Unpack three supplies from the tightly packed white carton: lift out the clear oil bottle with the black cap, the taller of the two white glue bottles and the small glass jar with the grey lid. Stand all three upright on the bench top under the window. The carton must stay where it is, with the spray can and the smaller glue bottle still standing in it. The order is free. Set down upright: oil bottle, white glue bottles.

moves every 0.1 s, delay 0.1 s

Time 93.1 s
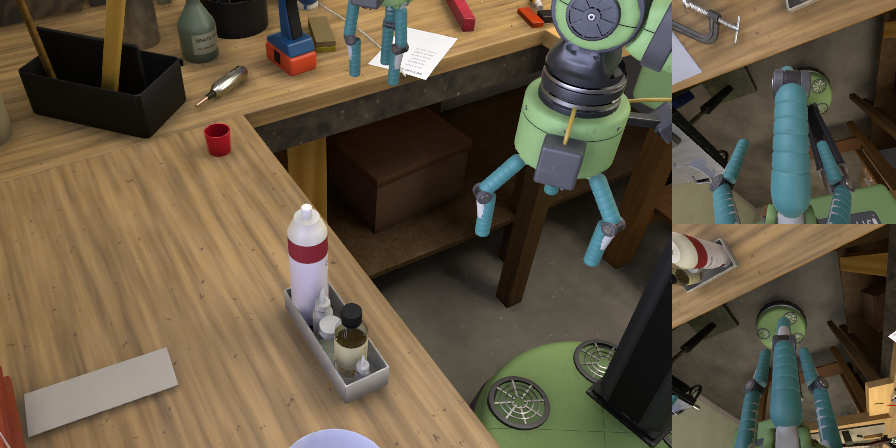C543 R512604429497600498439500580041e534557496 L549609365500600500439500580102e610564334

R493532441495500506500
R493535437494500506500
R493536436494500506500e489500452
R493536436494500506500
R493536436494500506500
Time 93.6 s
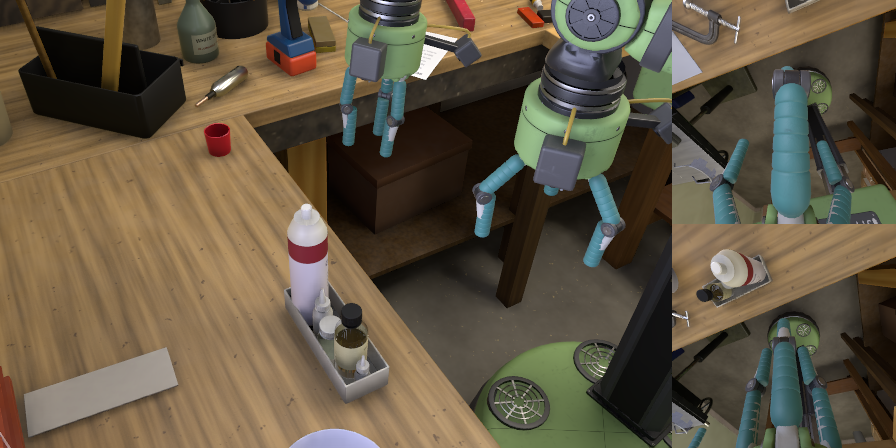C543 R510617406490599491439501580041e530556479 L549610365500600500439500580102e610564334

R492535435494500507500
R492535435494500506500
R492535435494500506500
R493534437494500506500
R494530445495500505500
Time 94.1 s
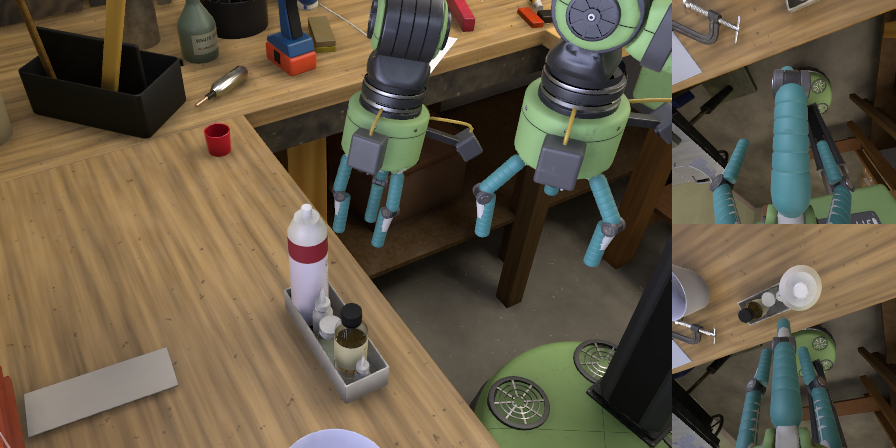C543 R507630382483597485439502580041e528561458 L549610365500600500439500580102e610564334

R496524455
R497516470
R498509483
R499504493499500501500
hold
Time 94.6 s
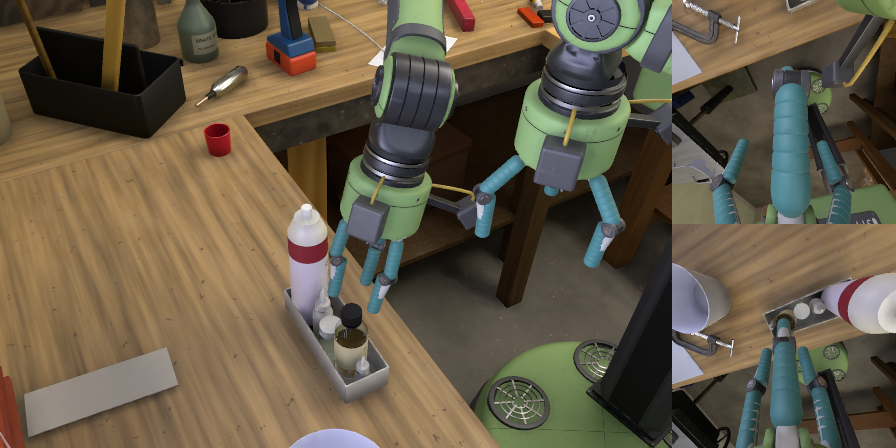C543 R506637370480596482439502580041e529566447 L549610365500600500439500580102e610564334

hold
hold
R499501500
R497507499
R496514497
R495519496
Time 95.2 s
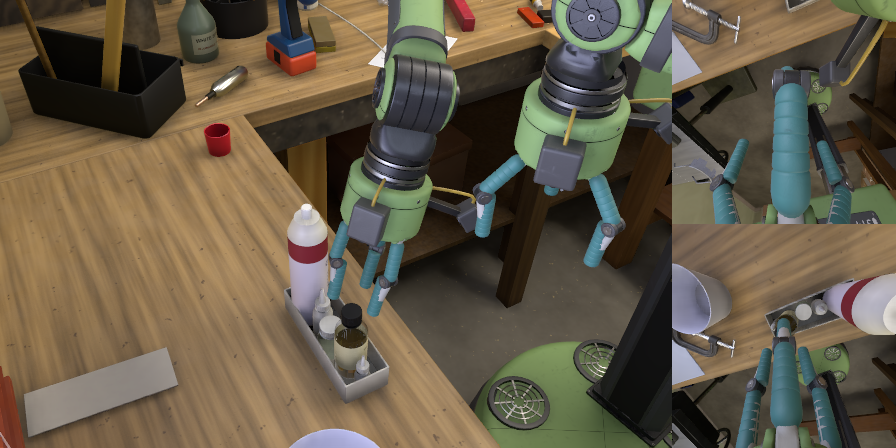C543 R505637369479596482439502580041e529567447 L549610365500600500439500580102e610564334

R496520495
R497514497
R499509498
hold
hold
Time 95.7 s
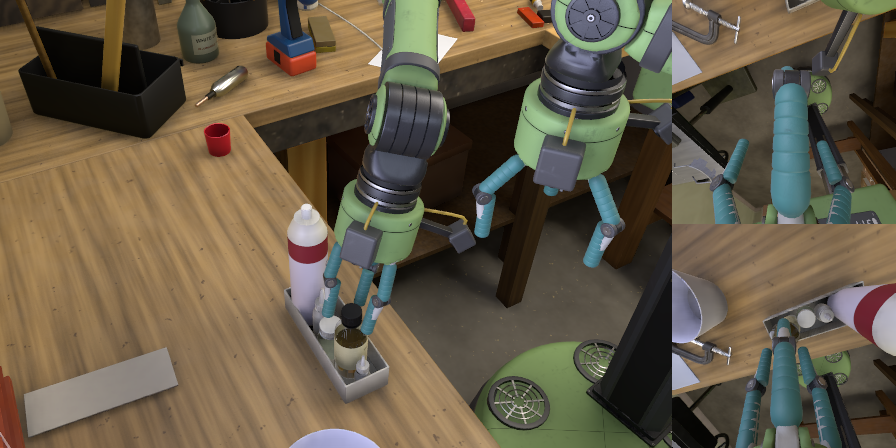C543 R504643368479596482439502579041e529570445 L549610365500600500439500580102e610564334

hold
hold
R500500500500500500478
hold
hold
hold
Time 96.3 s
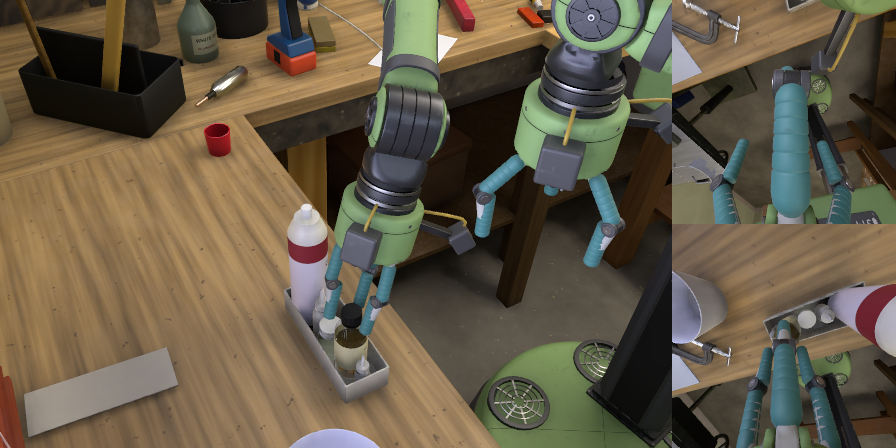C543 R504643368479596482439502579024e529570445 L549610365500600500439500580102e610564334

hold
hold
R500500500500500500493
R500500500500500500504
hold
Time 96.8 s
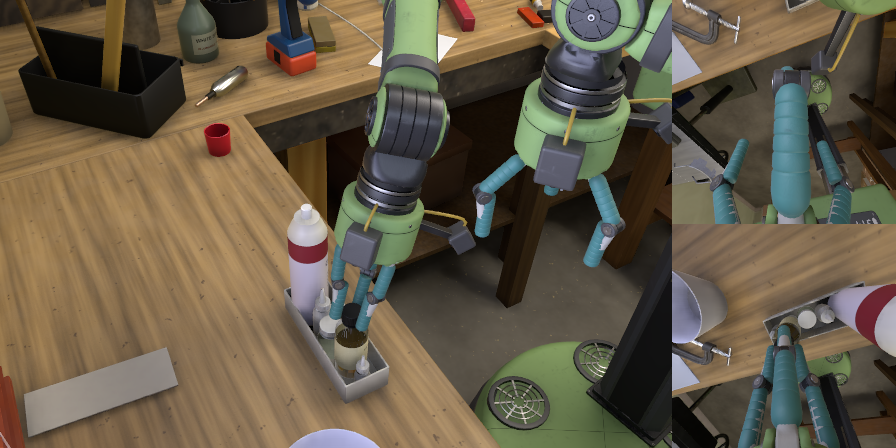C543 R504643368479596482439502579023e529570445 L549610365500600500439500580102e610564334

hold
hold
hold
R500491500e502492500
R500480500
R499461500
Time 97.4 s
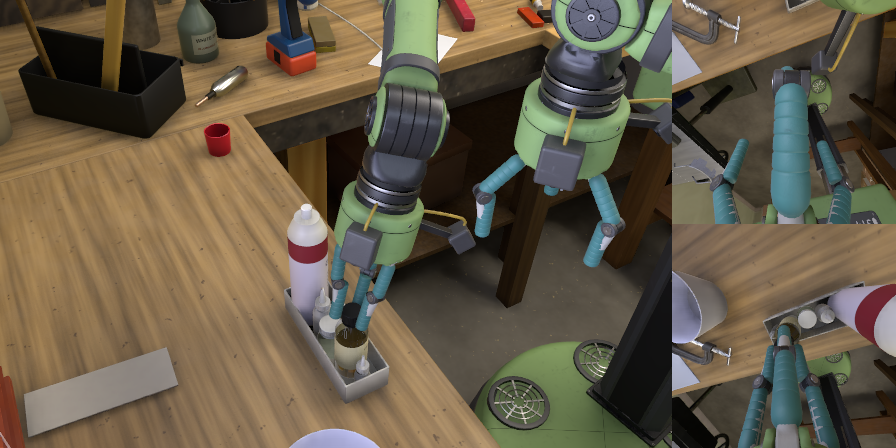C543 R504642368479596482439502579023e529569445 L548610365500600500439500580102e610564334

R498449500
R491448502
R481457504
R464475507
R449492509
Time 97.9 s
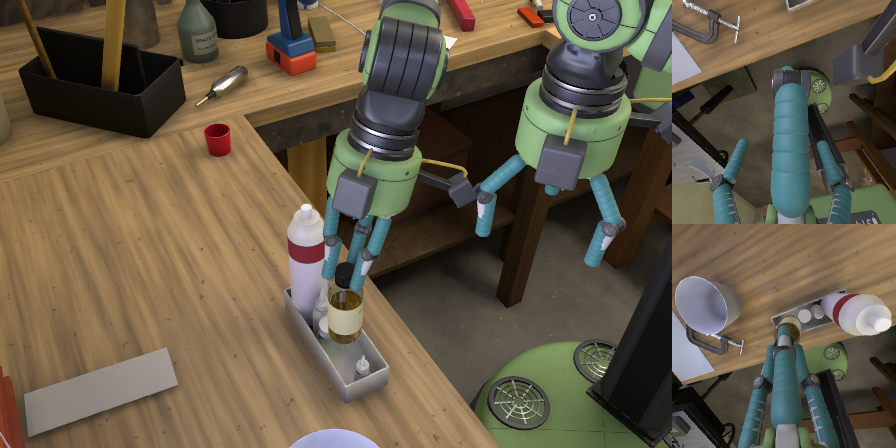C543 R500625369479596482439502579023e530563446 L549609365500600500439500580102e610564334

R438506511
R435516511
R443528510
R455538508
R472542505
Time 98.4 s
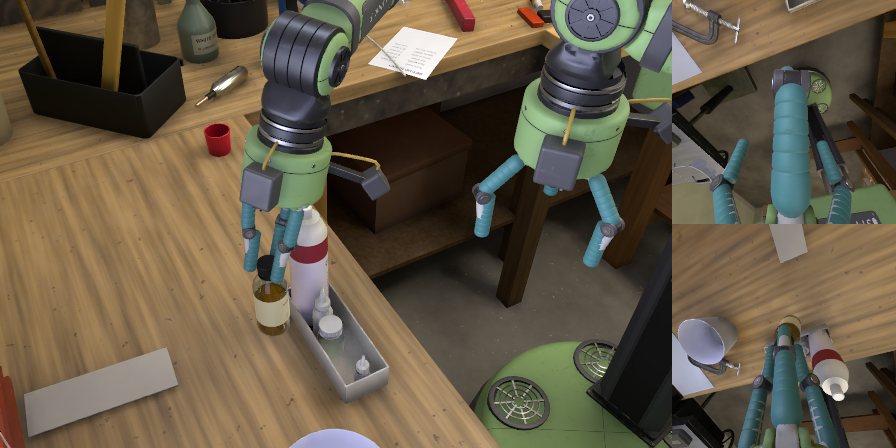C543 R478631373480596482439503579023e530573440 L549610365500600500439500580102e610564334

R485539503
R494527502
R498515501
hold
R500502500
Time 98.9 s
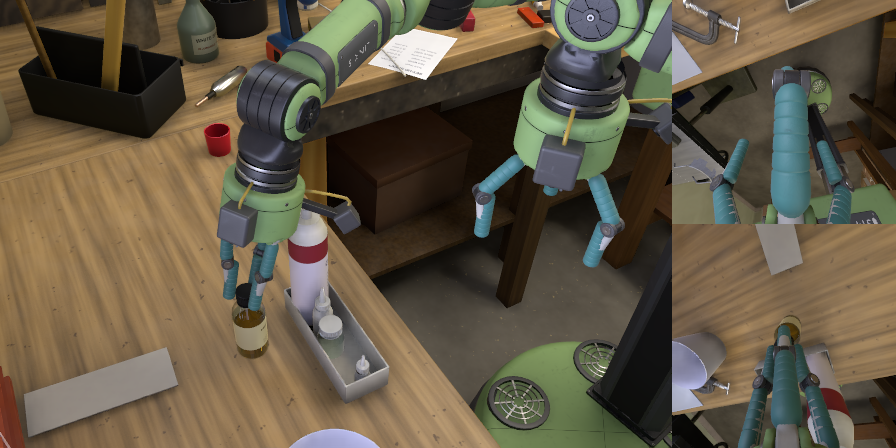C543 R474641373480596482439502579023e530580438 L549610365500600500439500580102e610564334

hold
hold
hold
R500503500
R500507500
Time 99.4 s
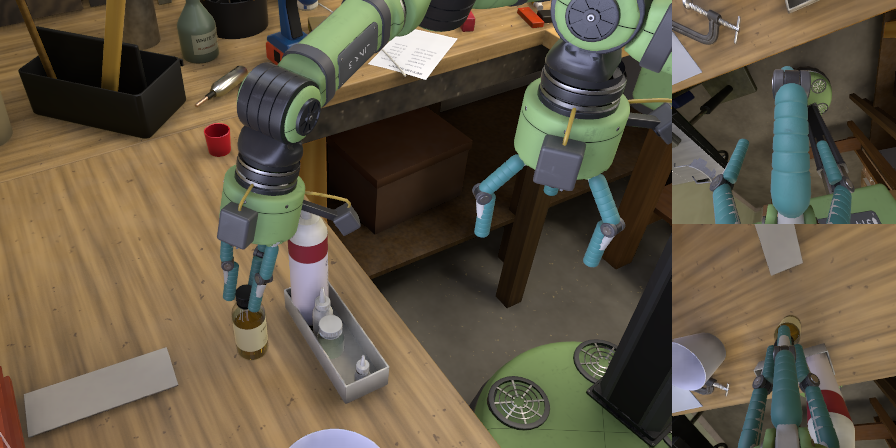C543 R474642373479596482439502579023e530580438 L549610365500600500439500580102e610564334

R500509500
R500509500
hold
hold
hold
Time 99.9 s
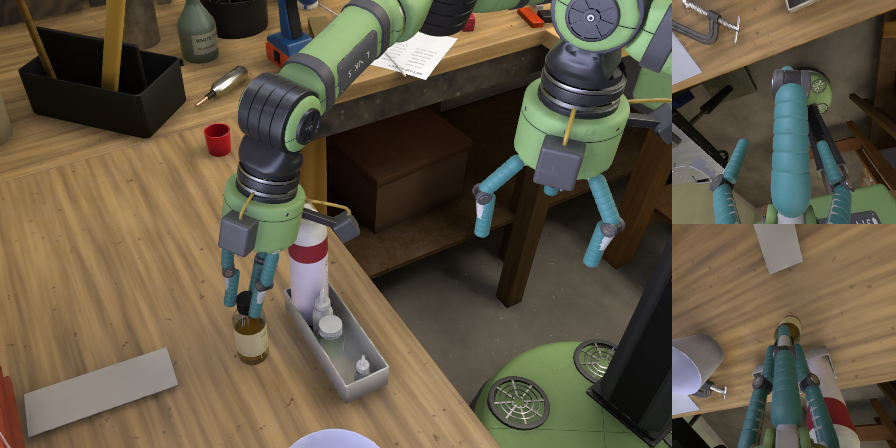C543 R474644373479596482439502579023e530581438 L549610365500600500439500580102e610564334

hold
hold
R500501500500500500517
hold
hold
hold
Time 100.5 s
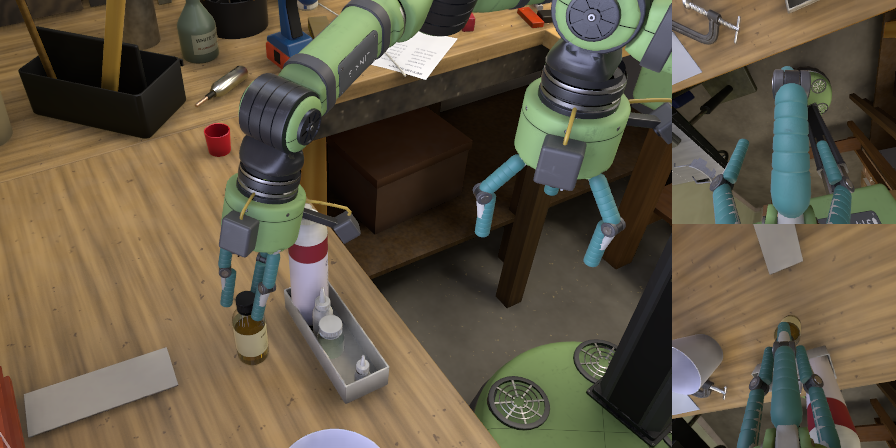C543 R474645373479596482439502579040e530581438 L549610365500600500439500580102e610564334

hold
hold
R502490502500500500506
R504480503
R506465505
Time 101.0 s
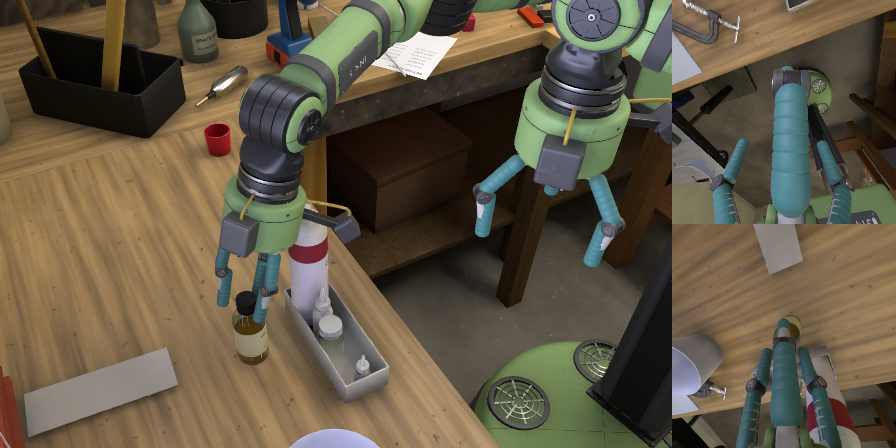C543 R474644373479596482439502579044e530580439 L549610365500600500439500580102e610564334

R507458504501502500500
R503465496501504500500
R500480487502507501500
R501501477502508501500
R507516473503509501500
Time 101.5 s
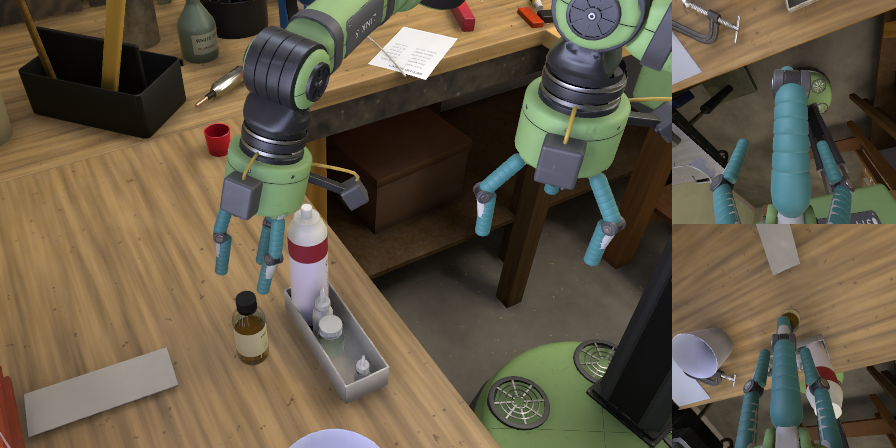C543 R476632373478596483443501582046e532575436 L549609365500600500439500580102e610564334

R517520480502509501500
R526517492502509501500e499492504
R534512503501508501500
R543509513501508501500
R554509520502508500500
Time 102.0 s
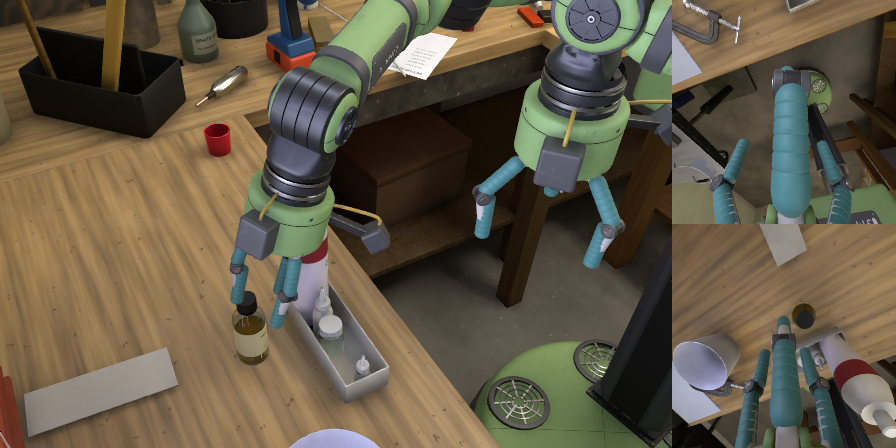C543 R483638367475596489452498588046e532573435 L549610365500600500439500580102e610564334

R554514521502509500500
R547521520502509500500
R531529514502507500500
R515533508502505500500
R504527503
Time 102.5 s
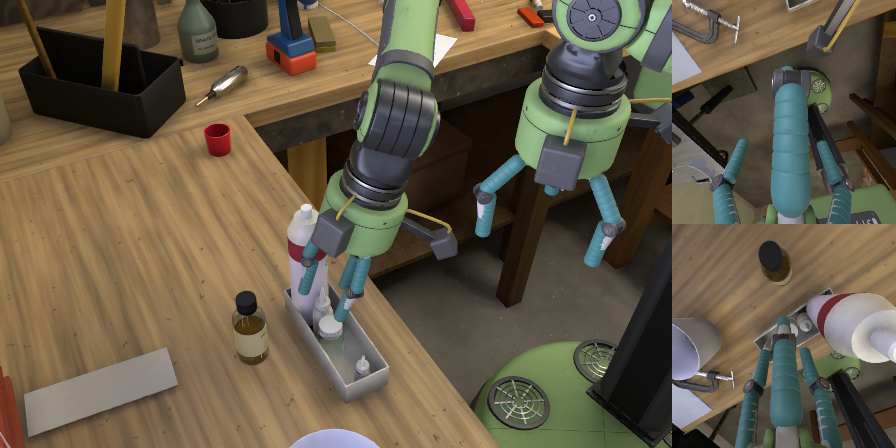C543 R500644374473596494462495592046e530568443 L549609365500600500439500580102e610564334

R500518501
hold
hold
hold
hold
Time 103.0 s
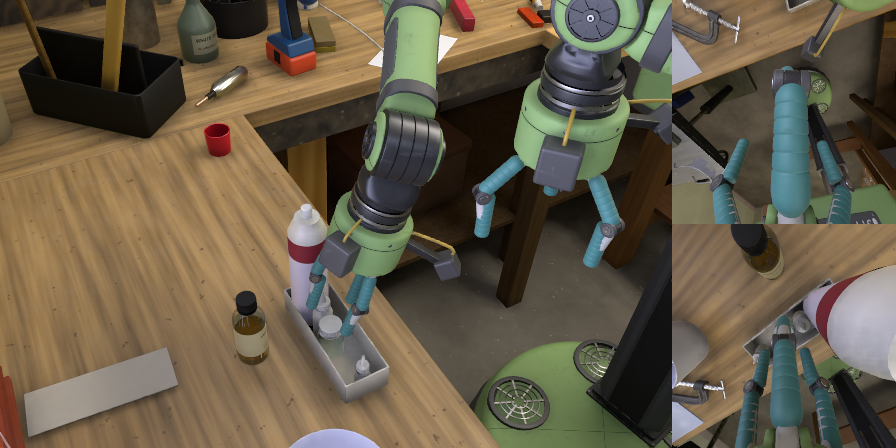C543 R500650375473596495463494593046e530571442 L549610365500600500439500580102e610564334

R498507499
R496514499
R494519499
R494520499
hold
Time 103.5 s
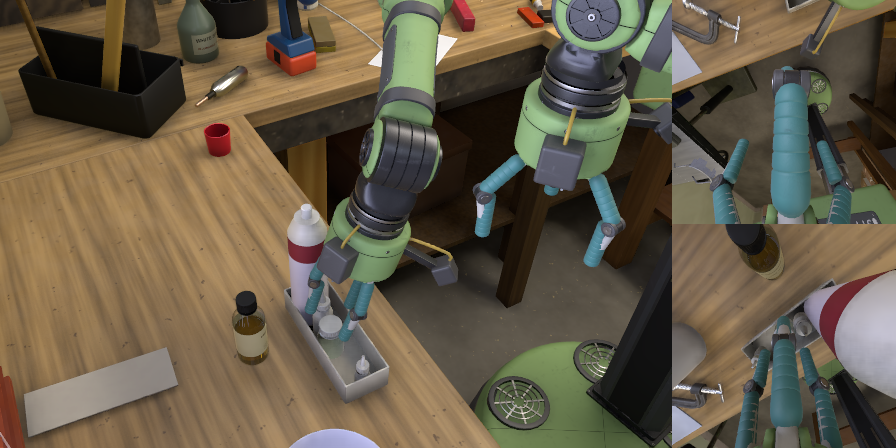C543 R499654375473596495463495593046e530574441 L549610365500600500439500580102e610564334

hold
R499503500
hold
hold
hold
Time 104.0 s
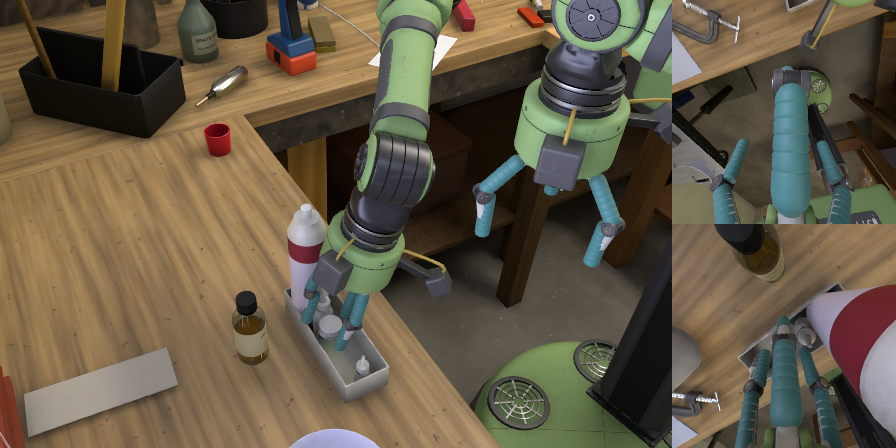C543 R498656374473596495463495593046e530575440 L549610365500600500439500580102e610564334

R500500500500500500478
hold
hold
hold
hold
